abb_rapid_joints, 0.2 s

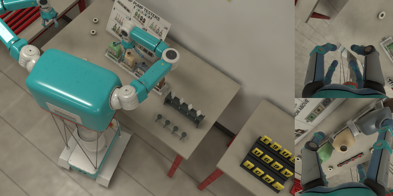R joints 80 39 -69 104 87 -91 -96, 422 -101 181, 0 0 -100, -100 8 0, 118, tips 0 -65 124, 96 0 109, 0 66 124, -92 0 112. L joints 77 93 -62 125 -73 91 36, 350 362 279, -1 1 -100, 97 -24 -1, 50, tips 0 31 123, 32 0 123, 0 -32 123, -31 0 123. Torso joints 472. Base. Camera -539 -561 1796, 40 13 -91, 39 -92 4
T_ROB_R: MoveAbsJ [80.3,39.5,-69.4,103.7,87.3,-91.4,-96.1], vmax, fine, tool0;
T_ROB_R: g_MoveTo 117.6;
T_ROB_R: Set_thumb [0.0,-65.4,123.7];
T_ROB_R: Set_index [96.0,0.0,108.8];
T_ROB_R: Set_middle [0.0,65.6,124.0];
T_ROB_R: Set_ring [-92.3,0.0,111.9];
T_ROB_L: MoveAbsJ [76.8,93.2,-61.9,124.7,-73.2,91.3,36.4], vmax, fine, tool0;
T_ROB_L: g_MoveTo 49.5;
T_ROB_L: Set_thumb [0.0,31.2,123.0];
T_ROB_L: Set_index [31.5,0.0,123.1];
T_ROB_L: Set_middle [0.0,-31.7,122.9];
T_ROB_L: Set_ring [-31.3,0.0,122.9];
Set_torso [472.3];
Set_base [0.0,0.0,0.0];

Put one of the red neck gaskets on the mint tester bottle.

T_ROB_R: MoveAbsJ [81.0,38.1,-69.3,104.2,87.6,-91.9,-94.5], vmax, fine, tool0;
T_ROB_R: g_MoveTo 101.9;
T_ROB_R: Set_thumb [0.0,-56.4,122.6];
T_ROB_R: Set_index [96.6,0.0,108.4];
T_ROB_R: Set_middle [0.0,55.6,123.0];
T_ROB_R: Set_ring [-95.8,0.0,108.2];
T_ROB_L: g_MoveTo 49.7;
T_ROB_L: Set_thumb [0.0,31.1,122.9];
T_ROB_L: Set_index [31.2,0.0,123.0];
T_ROB_L: Set_middle [0.0,-32.2,122.9];
T_ROB_L: Set_ring [-32.0,0.0,122.9];
